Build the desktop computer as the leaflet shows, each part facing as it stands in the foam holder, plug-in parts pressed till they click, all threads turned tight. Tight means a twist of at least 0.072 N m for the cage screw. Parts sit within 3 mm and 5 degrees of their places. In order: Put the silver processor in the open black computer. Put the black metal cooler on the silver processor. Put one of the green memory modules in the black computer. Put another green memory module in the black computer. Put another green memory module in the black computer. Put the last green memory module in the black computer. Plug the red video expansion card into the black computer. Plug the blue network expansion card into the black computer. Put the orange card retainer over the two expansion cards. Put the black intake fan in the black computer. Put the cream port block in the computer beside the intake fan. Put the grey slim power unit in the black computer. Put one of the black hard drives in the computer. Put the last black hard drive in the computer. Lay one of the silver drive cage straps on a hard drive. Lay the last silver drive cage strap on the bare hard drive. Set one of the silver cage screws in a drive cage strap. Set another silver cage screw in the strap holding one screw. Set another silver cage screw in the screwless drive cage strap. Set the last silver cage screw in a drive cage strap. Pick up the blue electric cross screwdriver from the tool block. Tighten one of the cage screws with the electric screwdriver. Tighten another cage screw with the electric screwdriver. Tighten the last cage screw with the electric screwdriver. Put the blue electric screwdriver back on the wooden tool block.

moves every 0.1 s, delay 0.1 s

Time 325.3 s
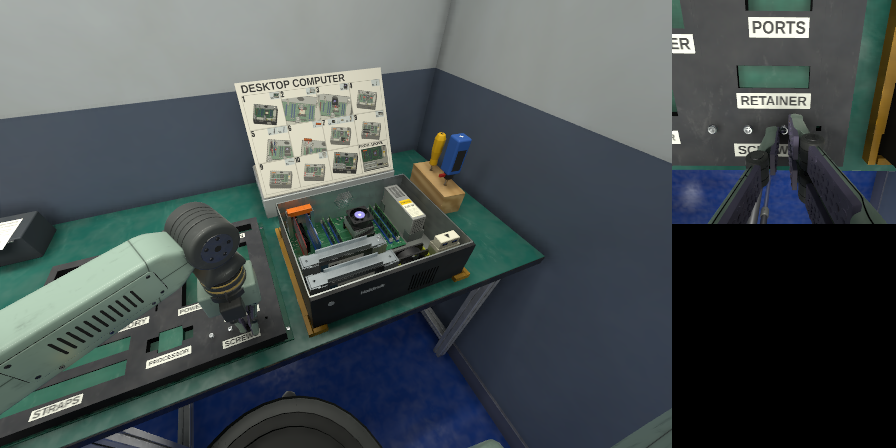C544 R454623311500600500593500537008e401567237

hold
hold
R500494500
R500487501
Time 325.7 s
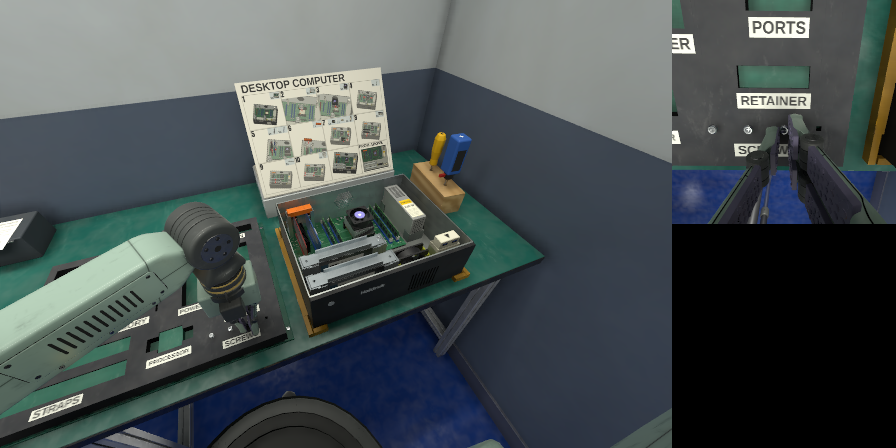C544 R454623311500600500593500537008e401567237

R502476502
R506469506
R516466514
R526468522
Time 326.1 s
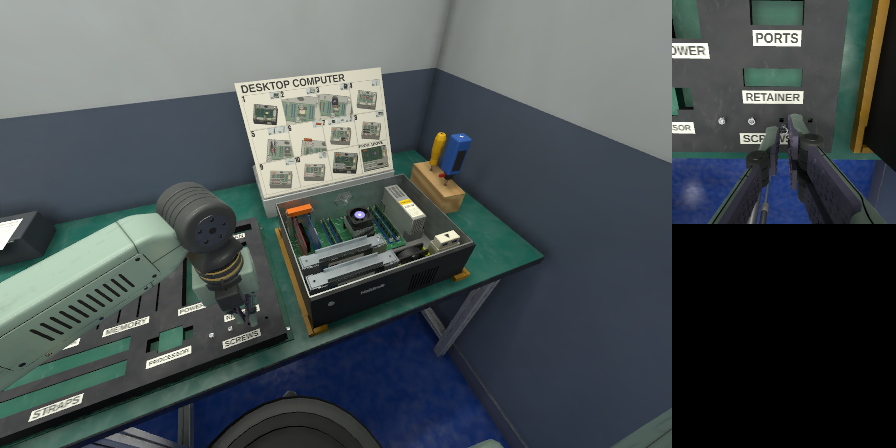C544 R455614312500600501593500537008e402562239

R533473528
R536478531
R537482532
R536485530e516484549
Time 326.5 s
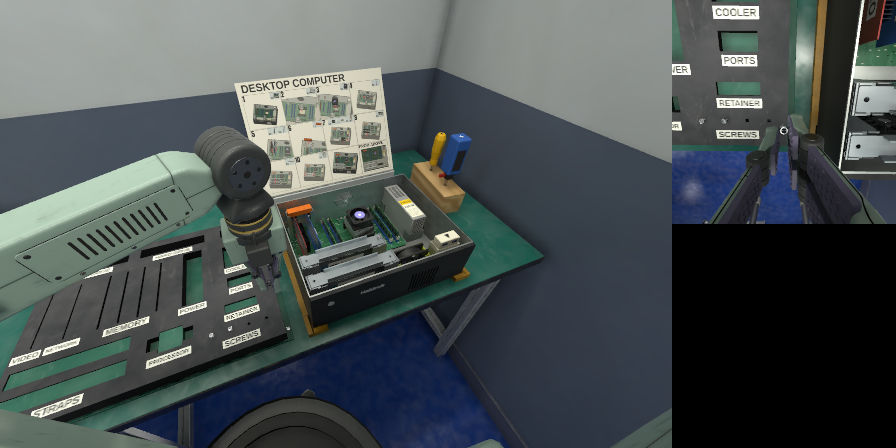C544 R467602323499600500593501537008e405550259

R532491526
R524497520
R513504512
R505507505
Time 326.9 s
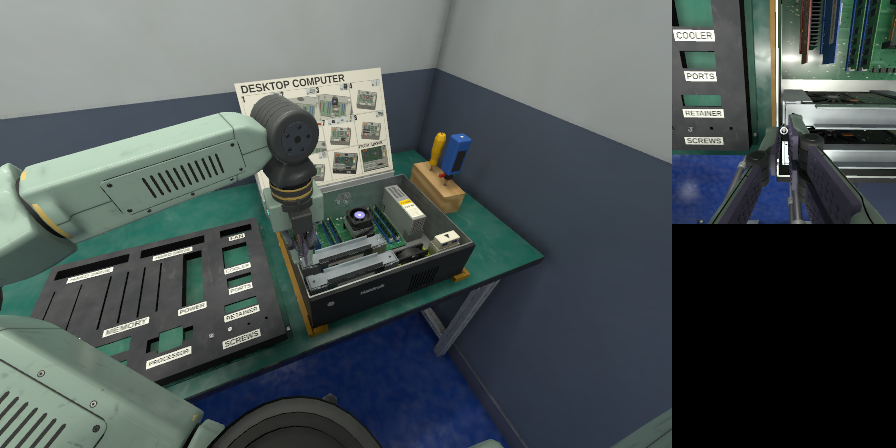C544 R481598334500600500593501537008e412544276

R501506501
hold
hold
hold
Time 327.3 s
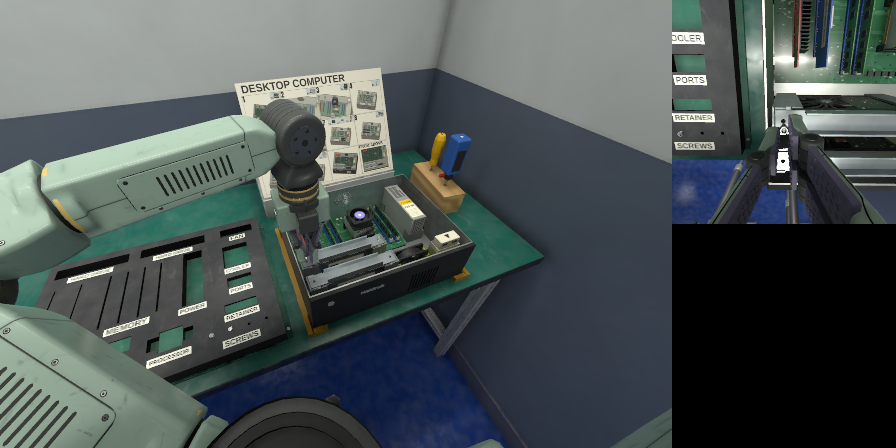C544 R482600335500600500593500537008e412545278

R500502500
R499505500500501500500
R499509500
R500511500
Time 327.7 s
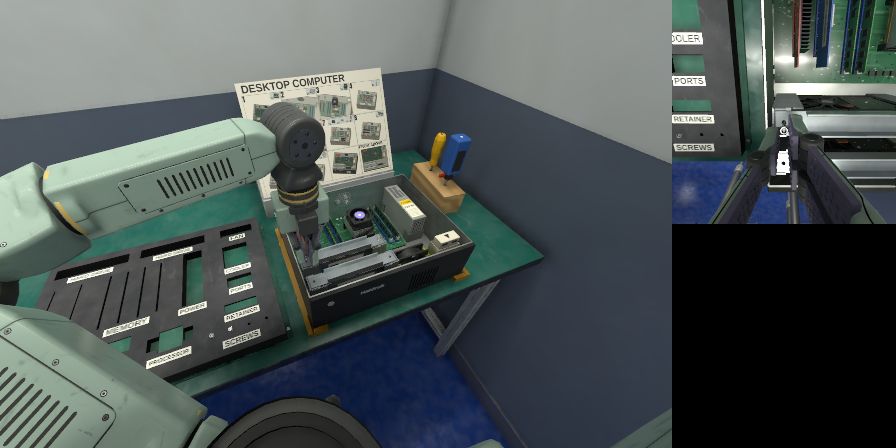C544 R482601335500600500593500536008e412546278

R500509500
R500506500
hold
hold
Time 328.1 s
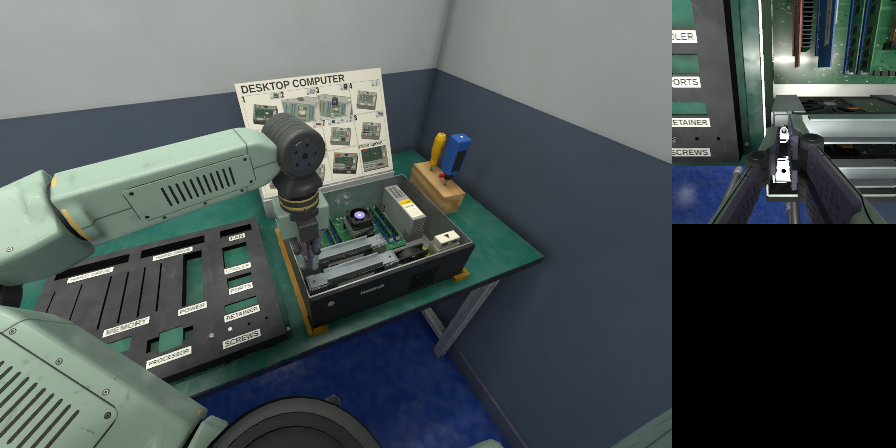C544 R482604335500600501593500536008e411547278

R500502500500500501510
R500502500500500500506
hold
hold
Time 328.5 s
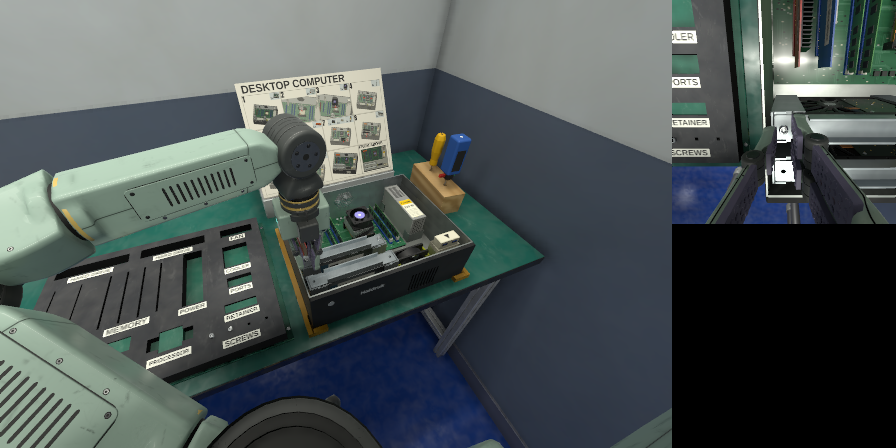C544 R482604335500600501593500536014e411547278

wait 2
R499495500
R498488499
R494483495
R487483490500500500504
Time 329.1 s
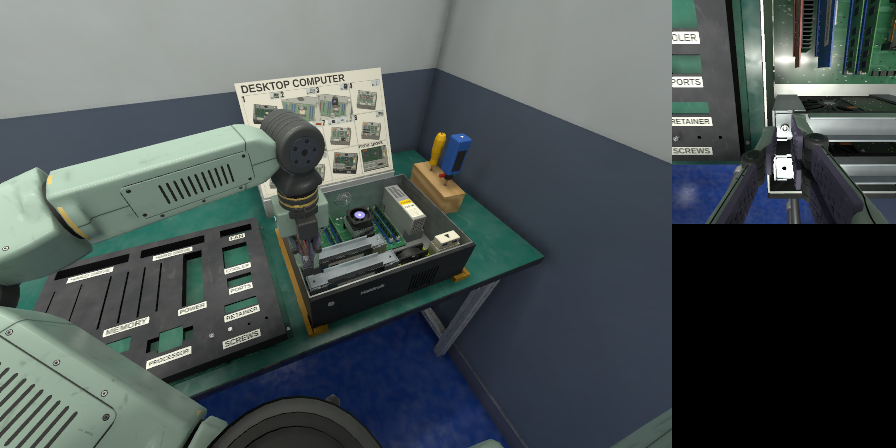C544 R482602335500600501593500536014e411546278

R476494482
R466507475
R460517470
R459522469e484527447
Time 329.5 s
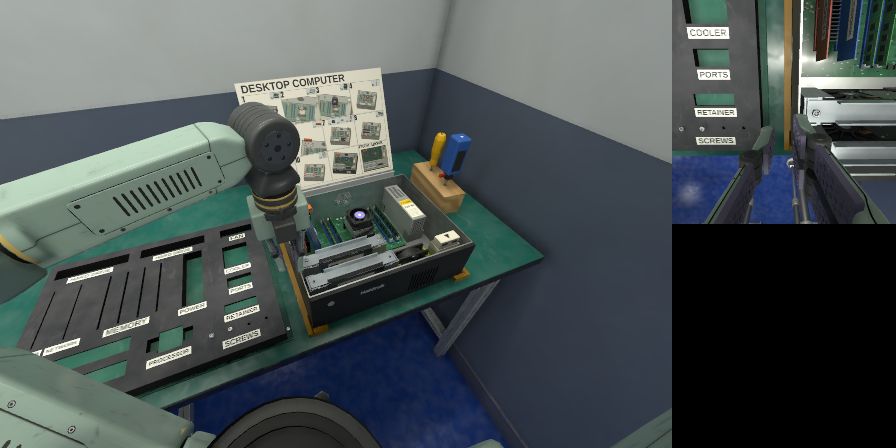C544 R472599328500600501593499536018e407548265

R460524470e489529449
R462526471
R464527473
R469525476
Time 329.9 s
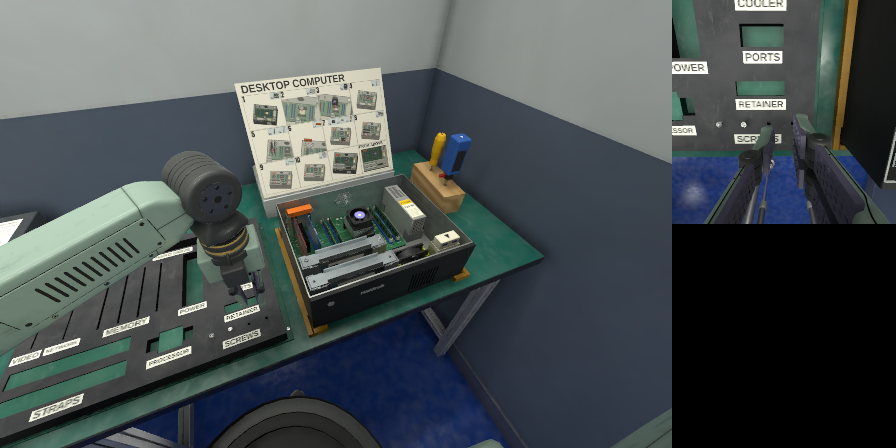C544 R455609315501600501593499536018e402560242

R480520484
R489515491
R495507498
hold
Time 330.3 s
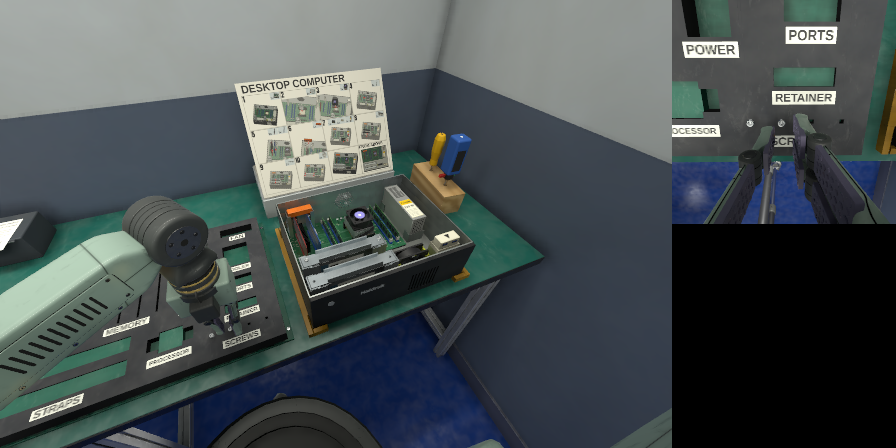C544 R446618308500600501593499536018e402568229

R500500500
hold
hold
R500502500
R500504500
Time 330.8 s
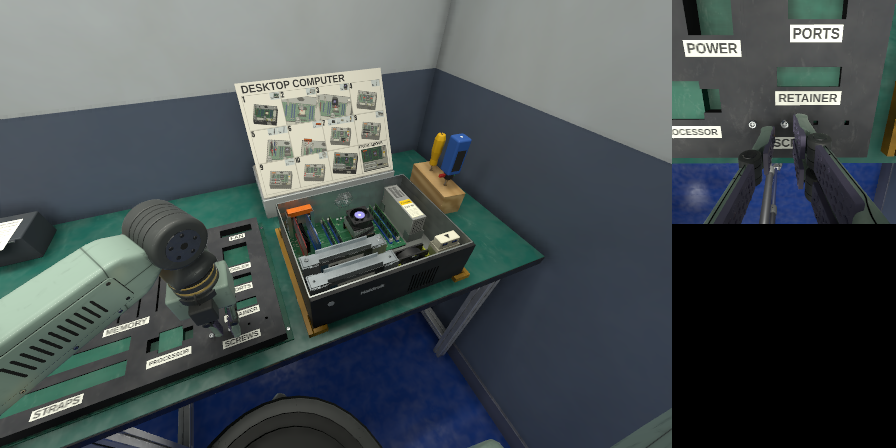C544 R445619307500600501593500536018e402568228

R501507500500499501500
R501509500
R501508500499500500500
R500505500
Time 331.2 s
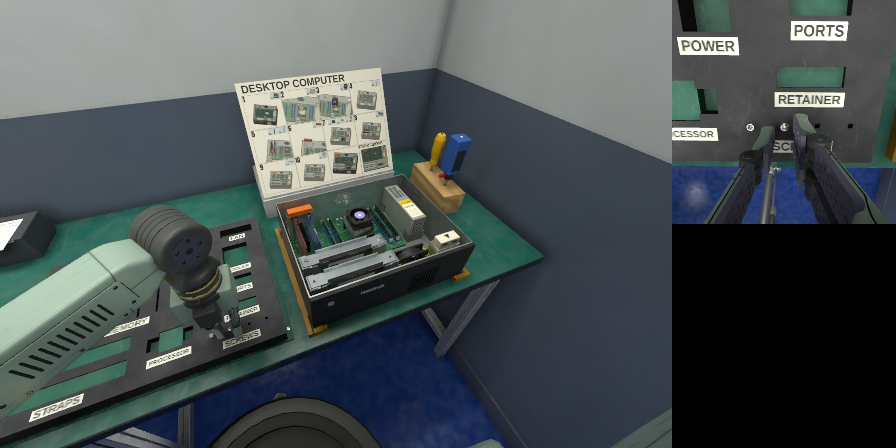C544 R445622307499600500593501537018e402569229

R500503500
hold
hold
R500500500500500500482
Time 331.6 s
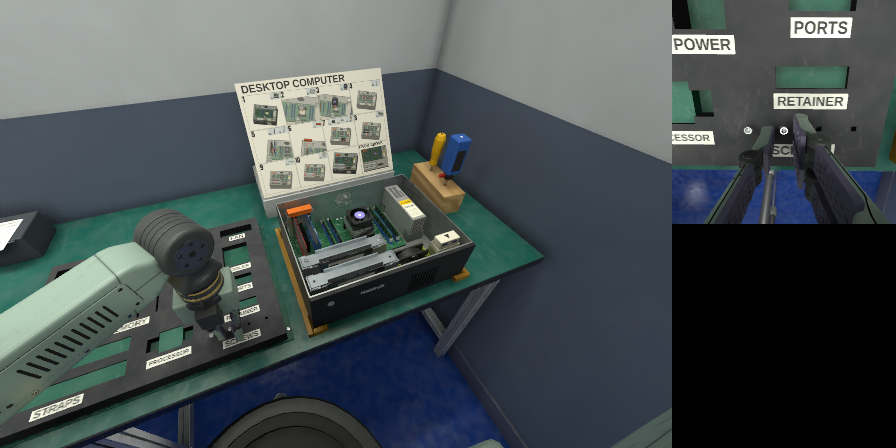C544 R446623307499600500593501536018e402569229

hold
hold
hold
hold
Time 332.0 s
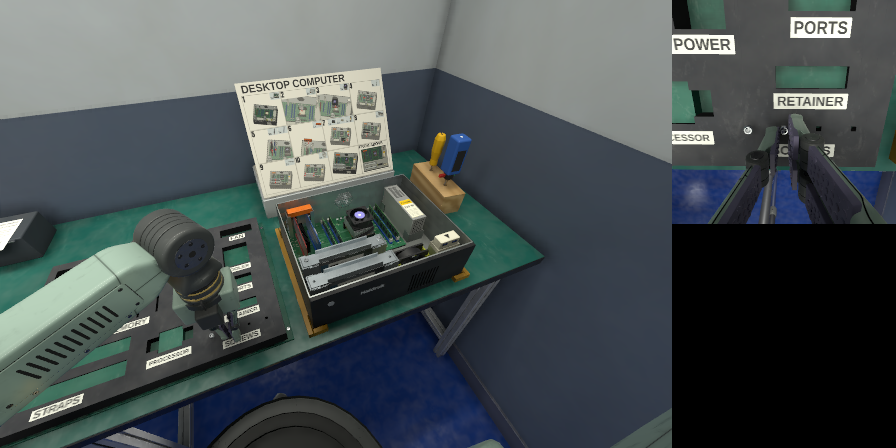C544 R446623307500600500593501536009e402569229

hold
hold
hold
R500494500
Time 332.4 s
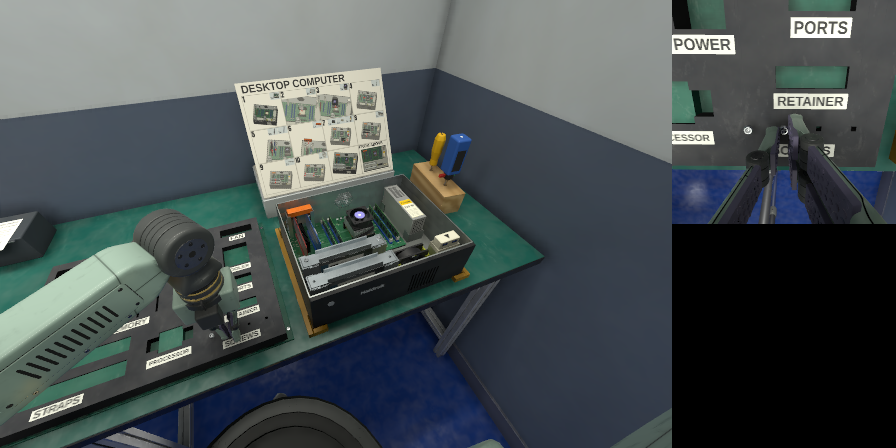C544 R446623307499600500593501536008e402569229

R501486500
R503474501
R507466503
R519463508
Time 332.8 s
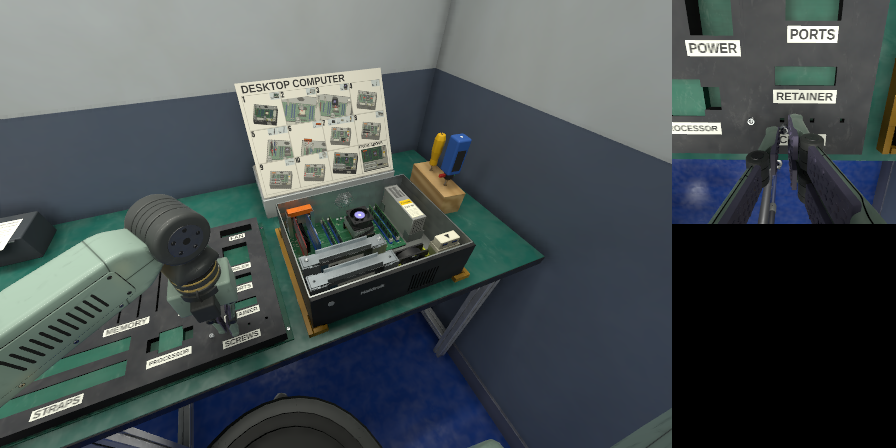C544 R446615308499600500593501536008e402566229

R532465513
R541472516
R545479517
R548483519e509475551
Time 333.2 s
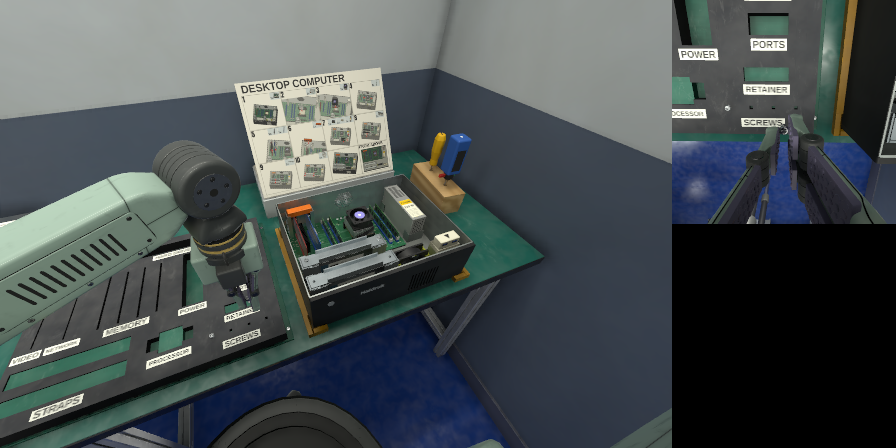C544 R460602313499600500593501536008e403554242

R550486519e513476553
R549490519e516480553
R549492519e517492559
R550493520e520498561
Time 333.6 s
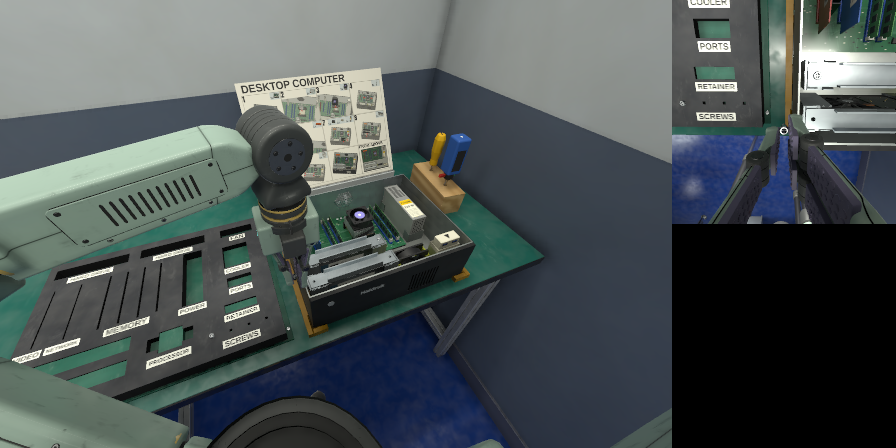C544 R481596321499600499593501536008e409543264

R549494519e524503560
R550495519e529499556
R550497519e532502553
R550499519e535505551
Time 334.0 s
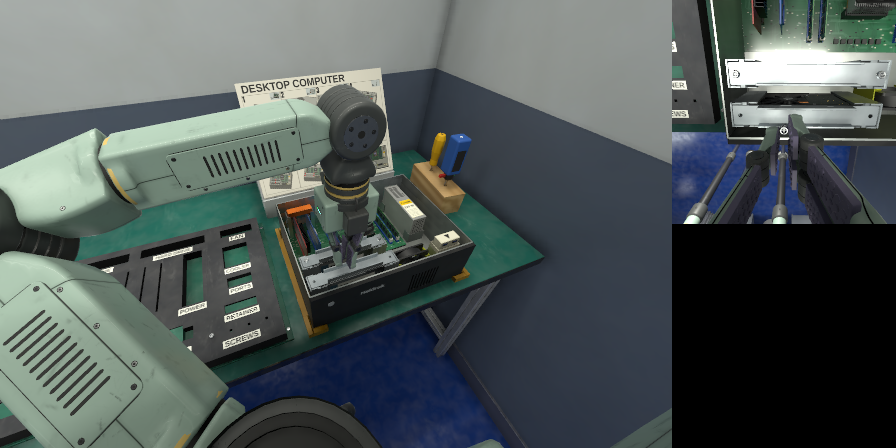C544 R503594329499600499593501536008e419543290

R549502519e537502544
R544508517e535498534
R535513514e528500525
R520514508
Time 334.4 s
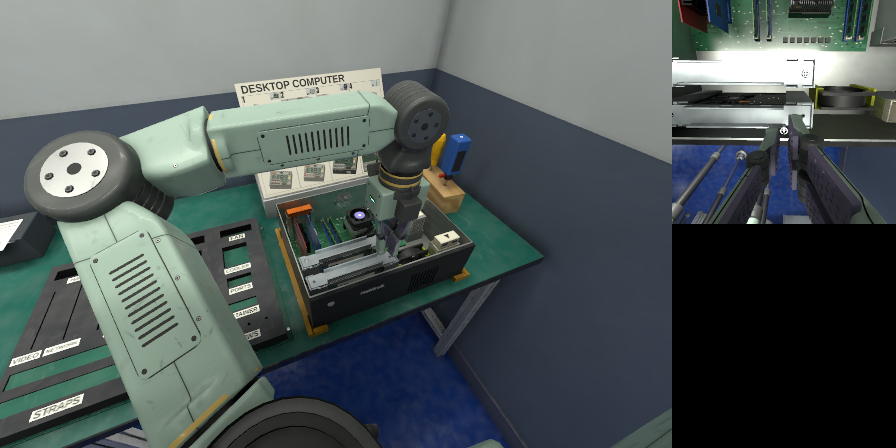C544 R522596336499600499593502536008e435543309

R508513504
R501508501
hold
hold
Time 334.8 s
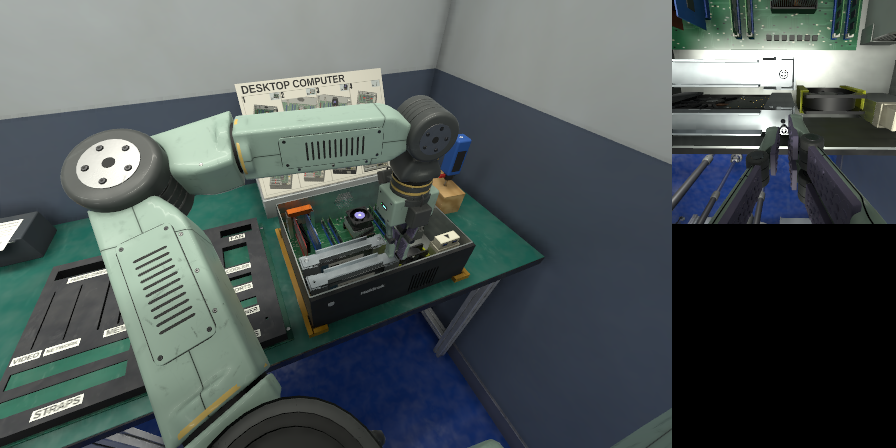C544 R526600338500600500593501536008e440544314

hold
R500502500
R499505500
R499509500500500499500
R500510500
